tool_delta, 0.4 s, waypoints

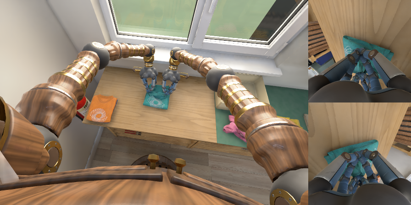R 101 879 555, -15 85 -50, -78 -41 -47, 0, tips 0 -7 180, 11 -1 180, -2 13 180, -17 0 177. L -40 878 577, -2 86 -51, -59 40 70, 2, tips 0 10 182, 8 0 183, -3 -11 177, -14 -3 177. Base. Camera 1780, 0 88 47, 100 0 0

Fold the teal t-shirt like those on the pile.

R499499500500500500500t500528480i459501468m502459468r533500476 L499501501500500500498t500467477i453500466m503535473r533503476 B500500500
